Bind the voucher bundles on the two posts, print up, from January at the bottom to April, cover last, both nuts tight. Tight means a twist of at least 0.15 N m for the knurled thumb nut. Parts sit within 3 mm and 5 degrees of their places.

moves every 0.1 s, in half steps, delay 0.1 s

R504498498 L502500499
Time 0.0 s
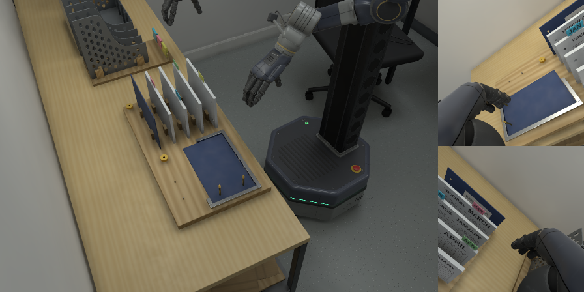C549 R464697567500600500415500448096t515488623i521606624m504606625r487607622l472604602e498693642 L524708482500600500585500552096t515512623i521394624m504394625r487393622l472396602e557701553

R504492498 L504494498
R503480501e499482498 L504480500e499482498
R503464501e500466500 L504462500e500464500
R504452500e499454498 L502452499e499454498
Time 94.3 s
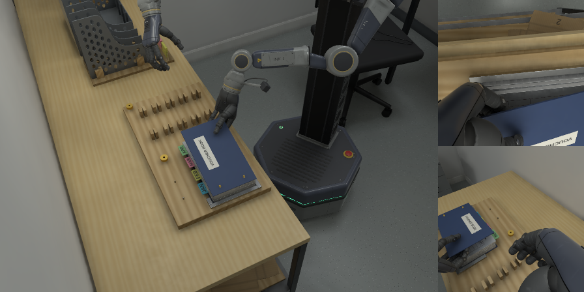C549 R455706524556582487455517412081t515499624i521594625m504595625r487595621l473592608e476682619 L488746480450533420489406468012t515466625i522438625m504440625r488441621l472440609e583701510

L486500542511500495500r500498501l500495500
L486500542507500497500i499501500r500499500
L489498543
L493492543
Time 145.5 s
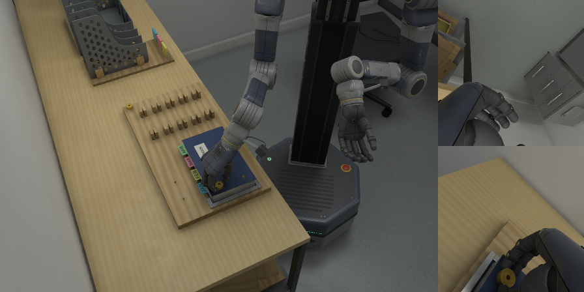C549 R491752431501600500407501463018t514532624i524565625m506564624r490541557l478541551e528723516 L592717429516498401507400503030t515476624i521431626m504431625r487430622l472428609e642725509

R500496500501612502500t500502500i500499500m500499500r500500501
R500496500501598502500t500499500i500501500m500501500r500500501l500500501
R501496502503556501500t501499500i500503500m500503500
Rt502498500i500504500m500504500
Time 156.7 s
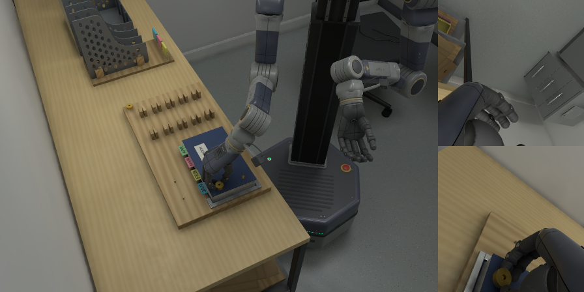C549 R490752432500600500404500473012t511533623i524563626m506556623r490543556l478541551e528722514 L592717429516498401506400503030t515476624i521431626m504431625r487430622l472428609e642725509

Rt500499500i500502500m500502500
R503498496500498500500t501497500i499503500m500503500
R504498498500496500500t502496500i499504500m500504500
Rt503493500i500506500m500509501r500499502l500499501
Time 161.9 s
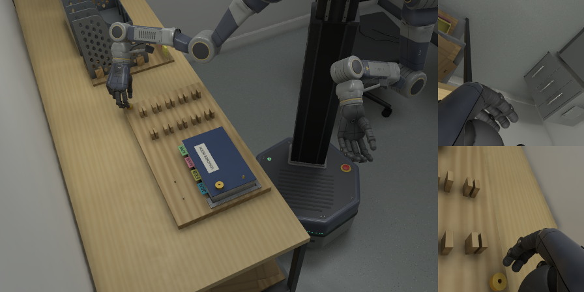C549 R408759529500600500481500402031t515524625i524569626m506570626r490541565l479539559e482706535 L592717429516498401506400503030t515476624i521431626m504431625r487430622l472428609e642725509

R503518501t500502500i500497500m500498500
Ri500498500m500499500
Rt500506499i500494499m500494499
Rt501512497i499492498m500493498r500500497l501500498
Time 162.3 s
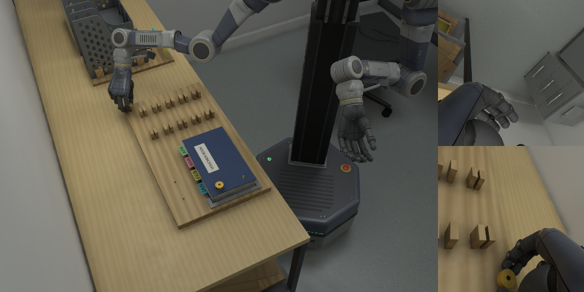C549 R408763529500600500481500402021t515528625i524564626m506565625r490541565l479539559e482706536 L592717429516498401506400503030t515476624i521431626m504431625r487430622l472428609e642725509

Rt501510497i499494498
Rt501510498r500500497l501500497
Rr500500497
Rl501500498
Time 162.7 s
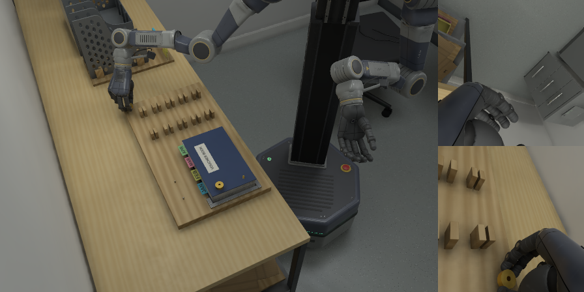C549 R408763529500600500481500402018t515530624i524562625m506562625r490541562l479539556e482706536 L592717429516498401506400503030t515476624i521431626m504431625r487430622l472428609e642725509

R501496502t501510497i499494498r500500497l500500498
R501478502500498500500t501511497l500500498
R503454501500496500500r500501497l500500498
R504430500500488500500m500495498l500501498
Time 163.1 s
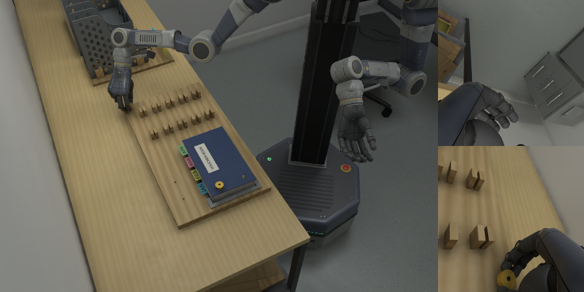C549 R408760529500600500482500402017t515530624i524562625m506563625r490541559l479539554e482706535 L592717429516498401506400503030t515476624i521431626m504431625r487430622l472428609e642725509

R507418497500476500500t501511497r499501498
R526432479500468500500t501512496i499493498r499501498l500501499
R549458459499464498500t502513496m500494498l500501499
R570482441499462498500r500501499
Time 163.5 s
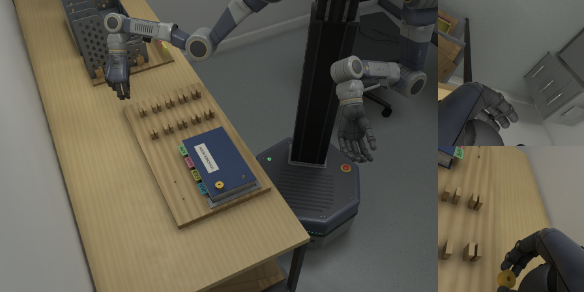C549 R412745526499600500501500400017t515530624i524562625m506562625r490542557l478540552e481705533 L592717429516498401506400503030t515476624i521431626m504431625r487430622l472428609e642725509

R578492431500462500500r500501499l500501499
R582498429500462500500i498492498
R582500429499462498500
R582500429499464498500e542530500
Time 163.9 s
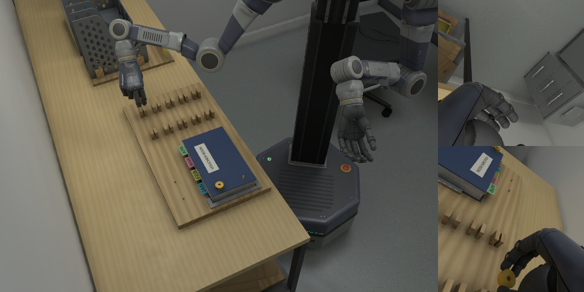C549 R429744511499600500529500404017t515530624i524562625m506562625r490543556l478542551e491712527 L592717429516498401506400503030t515476624i521431626m504431625r487430622l472428609e642725509

R581498427500464500500e540530528
R583498428499462498500e532524531
R583500428499462498500e525516521
R582500429497464499500e522510510
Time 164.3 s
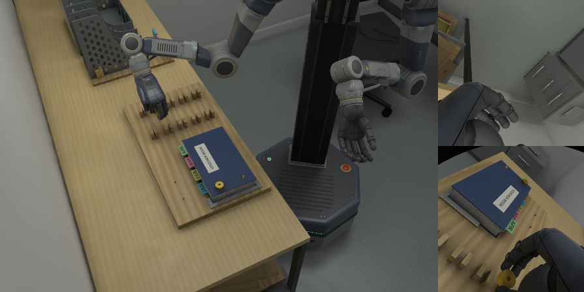C549 R446744495500600501555501417017t515530624i524562626m506562625r490543556l478542551e498717532 L592717429516498401506400503030t515476624i521431626m504431625r487430622l472428609e642725508

R582500429497464499500e518508500
R581498427499464498500e511506490
R581498427499464498500e509504482
R581498427500464500500e507500477
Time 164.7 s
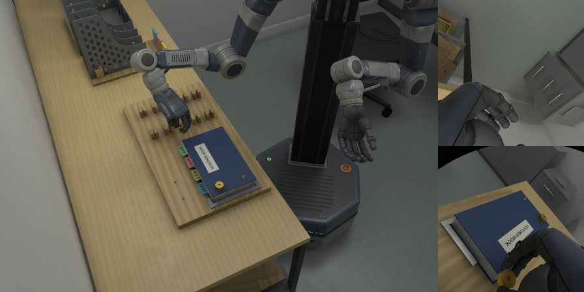C549 R464744479500600500576500435017t515530624i524562626m506562625r490543556l478542551e501719530 L592717429516498401506400503030t515476624i521431626m504431625r487430622l472428609e642725508

R582498429498464501500
R582498429497462499500
R583498428499462498500
R582498429500464500500
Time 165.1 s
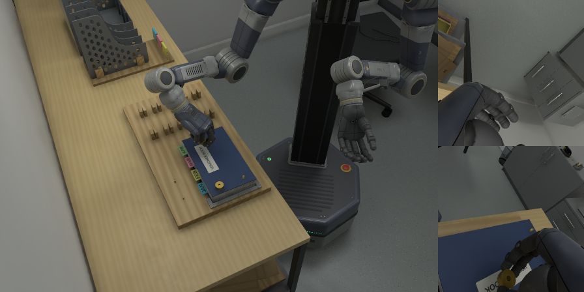C549 R482744464500600500591500459017t515530624i524562626m506562625r490543556l478542551e502718523 L592717429516498401506400503030t515476624i521431626m504431625r487430622l472428609e642725508

R581498427500464500500
R581498427500464500500
R580498430497464499500
R568504442497464499500
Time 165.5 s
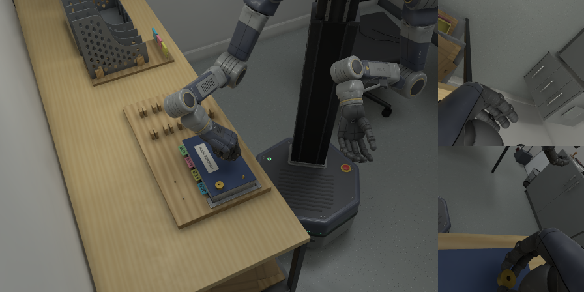C549 R500744448500600501599500486017t515530624i524562626m506562625r490543556l478542551e500714512 L592717429516498401506400503030t515476624i521431626m504431625r487430622l472428609e642725508

R552512456498466501500
R528518476498472501500
R510518493499480498500
R501512502499488498500
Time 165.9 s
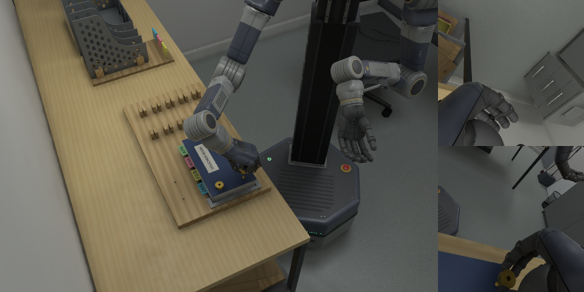C549 R509747439500600500600500510017t515530624i524562626m506562625r490543556l478542551e500710504 L592717429516498401506400503030t515476624i521431626m504431625r487430622l472428609e642725509

hold
hold
hold
hold
hold
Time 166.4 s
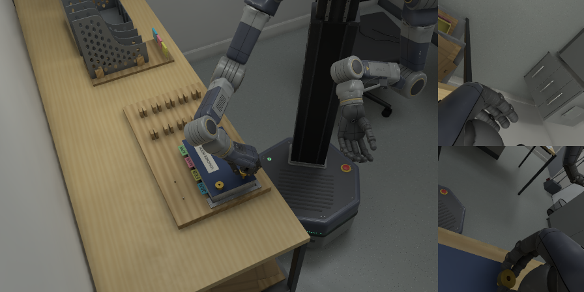C549 R509748439500600500599500513017t515530624i524562626m506562625r490543556l478542551e500710504 L592717429516498401506400503030t515476624i521431626m504431625r487430622l472428609e642725509

Re483492506
Re468486508
Re464482508
Re464480508
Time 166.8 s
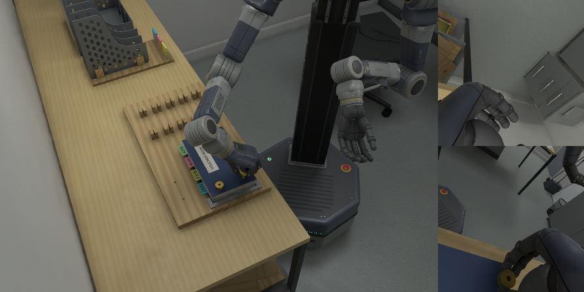C549 R509748439500600500599500513017t515530624i524562626m506562625r490543556l478542551e495708506 L592717429516498401506400503030t515476624i521431626m504431625r487430622l472428609e642725508

Re464476508
Re463474506
Re465472505
Re466472503
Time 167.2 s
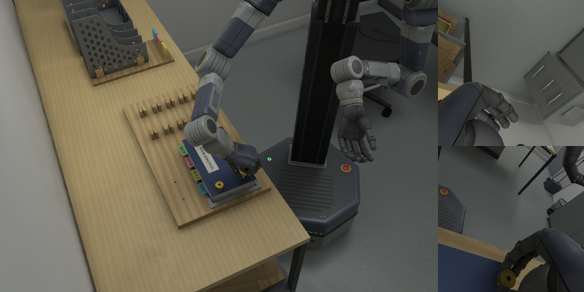C549 R509748439500600500599500513017t515530624i524562626m506562625r490543556l478542551e487702507 L592717429516498401506400503030t515476624i521431626m504431625r487430622l472428609e642725509

Re472474502
hold
hold
hold
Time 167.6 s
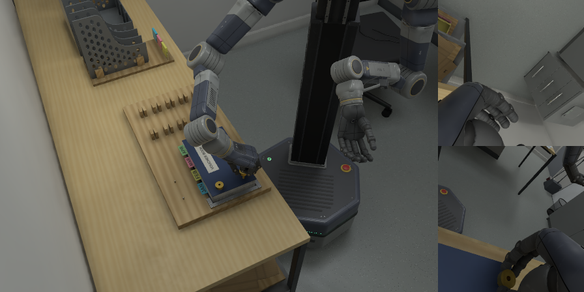C549 R509748439500600500599500513017t515530624i524562626m506562625r490543556l478542551e483699508 L592717429516498401506400503030t515476624i521431626m504431625r487430622l472428609e642725508

R504504498t500513497
R504508498
R504510498
R502508499
R501508502
